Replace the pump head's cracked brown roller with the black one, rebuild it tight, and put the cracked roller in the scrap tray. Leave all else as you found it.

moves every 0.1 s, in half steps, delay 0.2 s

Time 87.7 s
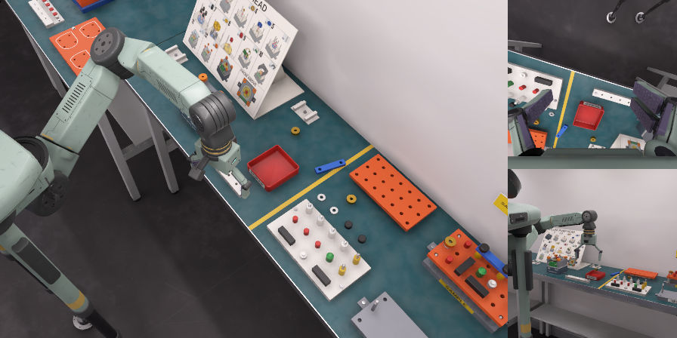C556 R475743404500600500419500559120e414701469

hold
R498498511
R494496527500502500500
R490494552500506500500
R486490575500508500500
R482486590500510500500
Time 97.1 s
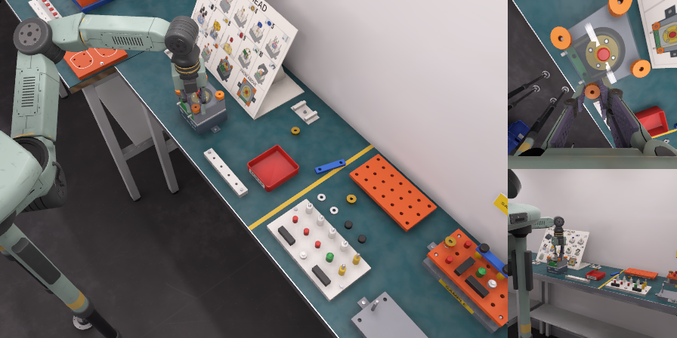C556 R453757476500600499597500523024e364706486

R500500502500418502500
R500500502500462500500
R500500500500490500500
hold
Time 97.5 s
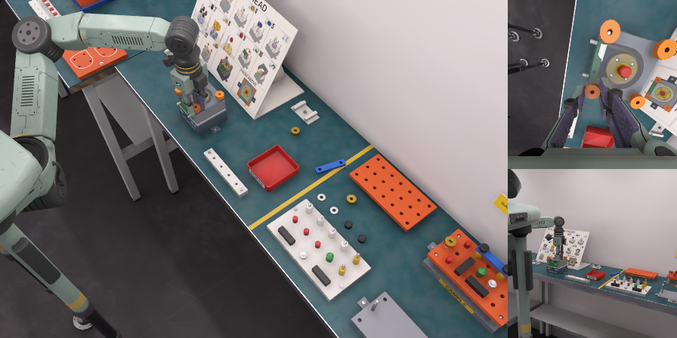C556 R453757476500600500561500579024e364704485

hold
R500500500500502500510
R500500500500502500508
R500500500500500500500
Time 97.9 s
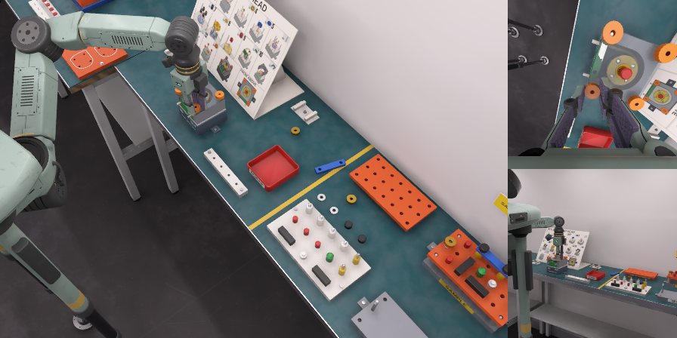C556 R453757476500600500560500580024e363703485

hold
R500500500500524500500
R500500500500568500500
R500500500500598500500e507538515
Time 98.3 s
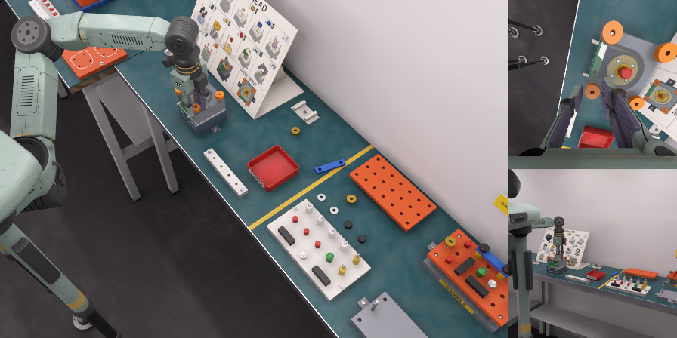C556 R453757476500600500562500578032e363703485

R500500500500606500500
R500500500500606500500
R500500500500608500500
R500500500500606500500e503512504
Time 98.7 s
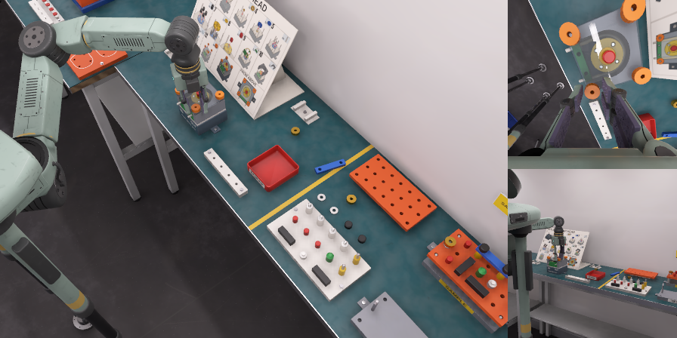C556 R453757476500600500598500517032e364710487

R500500500502606500500e500504502
R500500500502606500500
R500502500500606500500e500500500
R500502500500606500500
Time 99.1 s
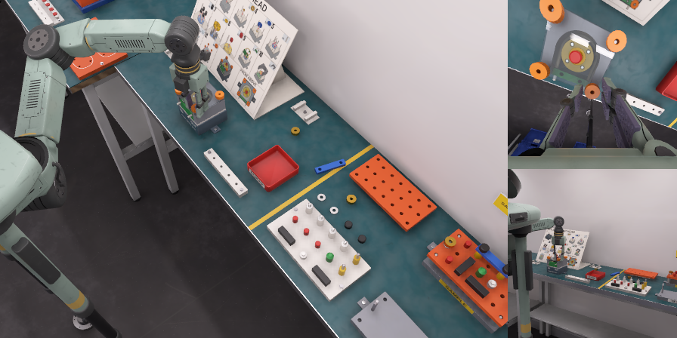C556 R453757476500600500580500440032e365714489

R500498500500608500500e497490496
R500500500500608500500e500494498
R498500500500606500500e500508502
R500500500500606500500e498500500
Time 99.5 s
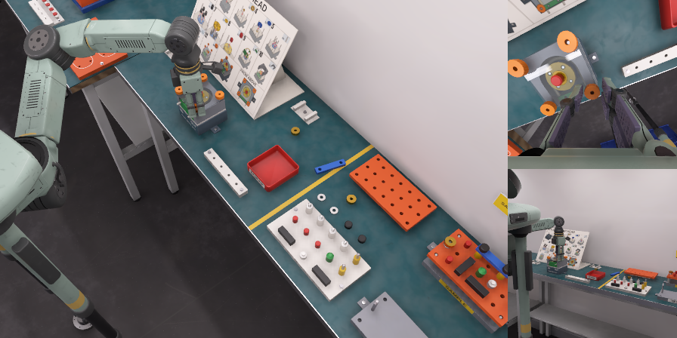C556 R453757476500600500511500401032e366714489

R500500500500606500500e500500500
R500500500500608500500e498500500
R500502500500608500500e500498500
R500500500500608500500e502504502
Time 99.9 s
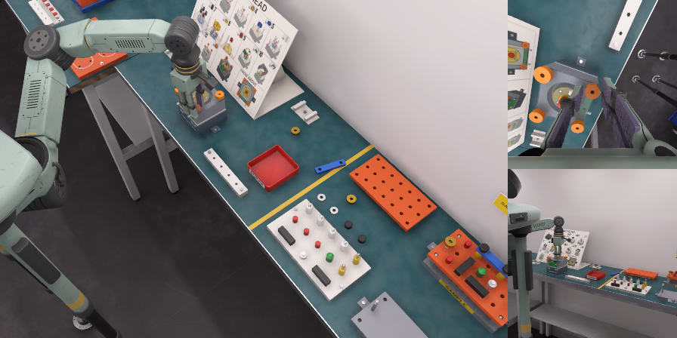C556 R453757476500600500436500423032e366715489

R500500500500606500500e500494498
R500500500500604500500
R500498500500606500500e498502500
R500500500500606500500e500494498
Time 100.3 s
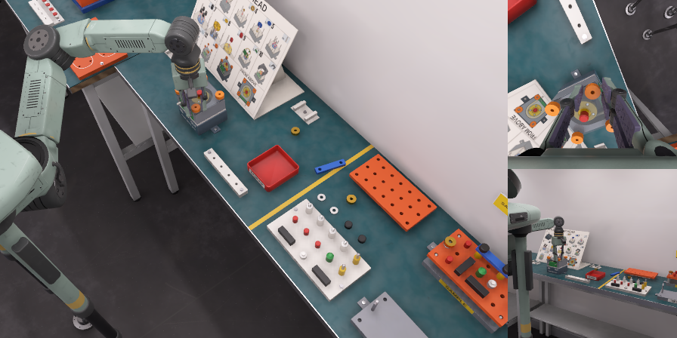C556 R453757476500600500400500495032e366714489

R500500500500608500500e500500500
R500500500500608500500e500494498
R500500500500608500500
R500500500500584500500
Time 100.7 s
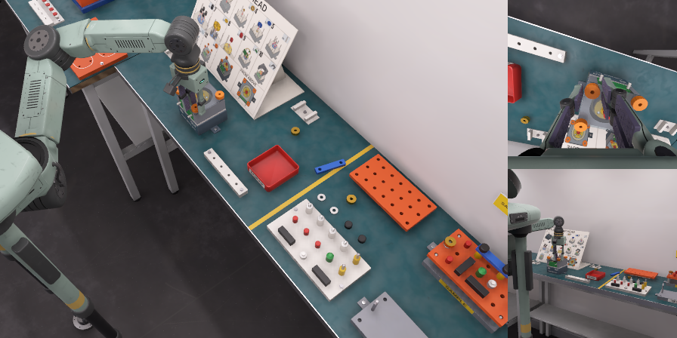C556 R453757476500600500428500569032e366715489

R500502500500540500500e502506502
hold
hold
R500500500500500500500
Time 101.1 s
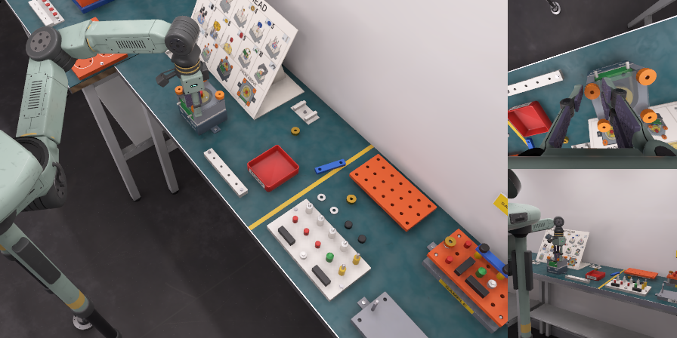C556 R453757476500600500468500595032e366716489

hold
hold
R500500500500500500482
hold
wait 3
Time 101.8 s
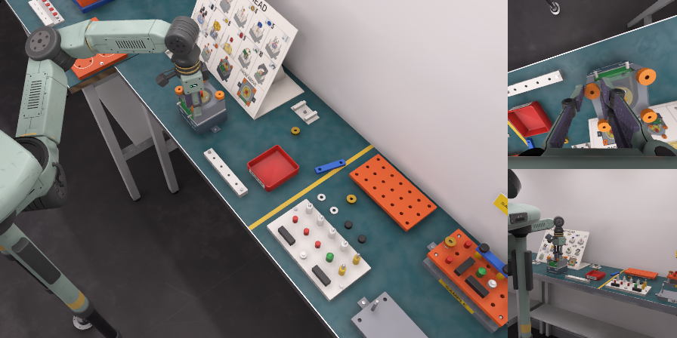C556 R453757476500600500468500595025e366716489

hold
hold
hold
R500498502500476500500
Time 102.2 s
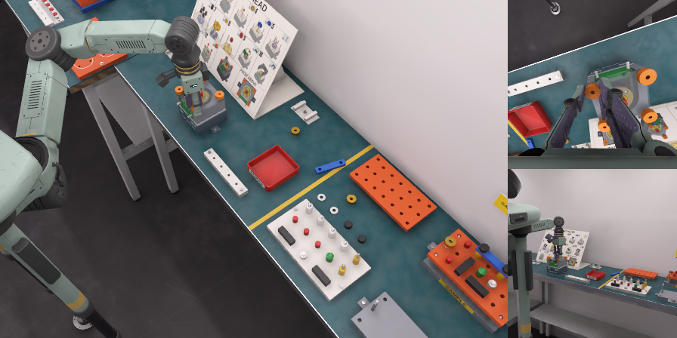C556 R453757476500600500468500595023e366716489

R500498502500432500500
R500498502500402500500
R500498502500392500500
R500498502500392500500
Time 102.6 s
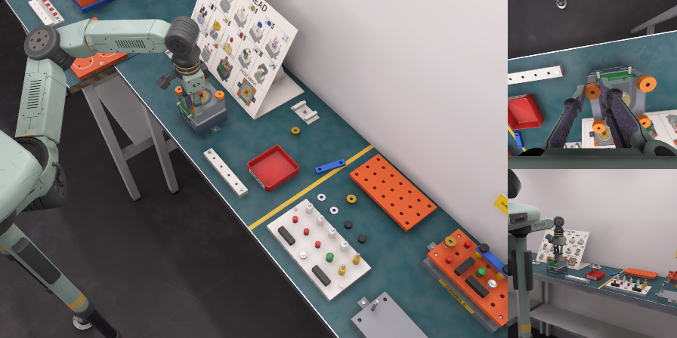C556 R453757476500600500447500585023e365714488

R500498500500394500500
R500498500500390500500e497480492
R500498500500392500500e499488496
R498498500500394500500e500500500
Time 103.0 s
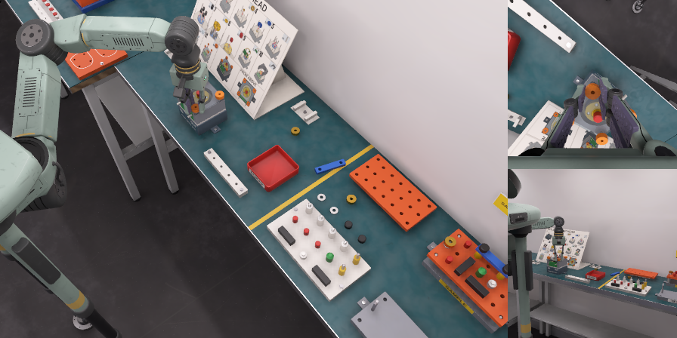C556 R453757476500600500402500519023e364707486

R500498500500392500500e500500500
R500498500500396500500e502496498
R500498500498394500500e502498500
R500498500498394500500e500500500
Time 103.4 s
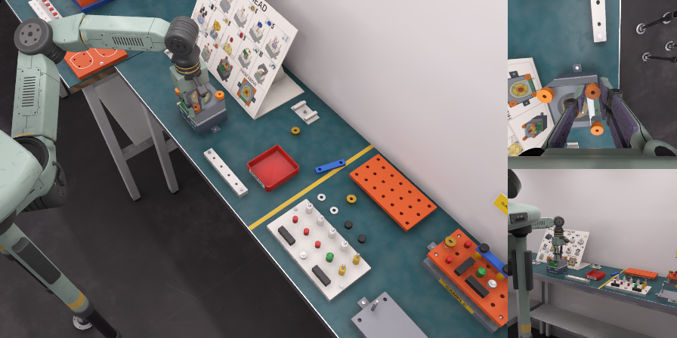C556 R453757476500600500419500442023e364706486

R500498500500392500500e502504502
R500498500498392500500e502504502
R500498498498392500500e500504502
R500498498500394500500e499492496
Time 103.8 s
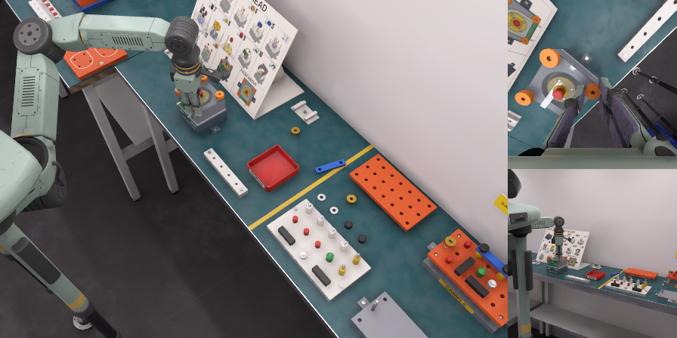C556 R453757476500600500486500401023e364706486

R500498500500392500500e500500500
R500498500500394500500e500500500
R502498500500392500500e502504502
R502498500500394500500
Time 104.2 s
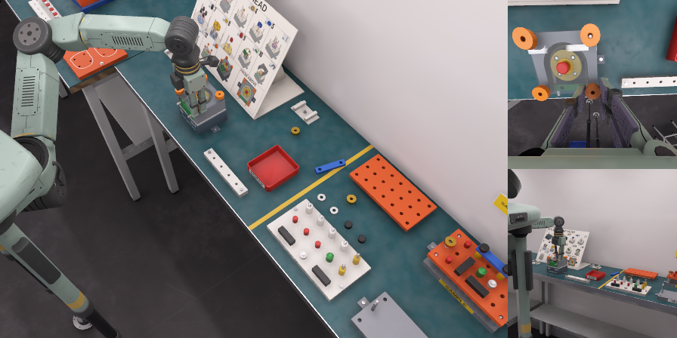C556 R453757476500600500563500422023e364706486

R502498500500392500500e500500500
R502498500500392500500e500502502
R502498500500392500500e503508504
R502498500500394500500e500500500
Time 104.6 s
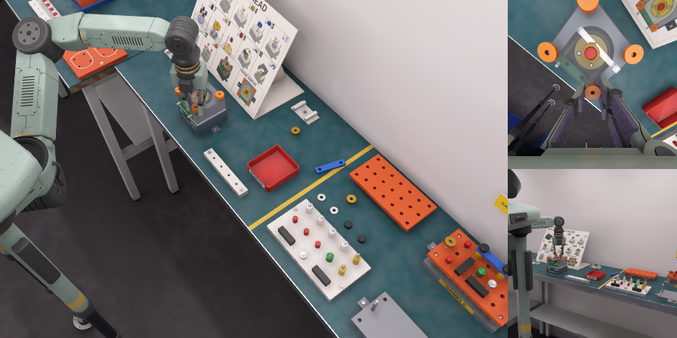C556 R453757476500600500600500493023e364705485

R502498500500394500500
R502498502500418500500
R502498502500460500500
hold
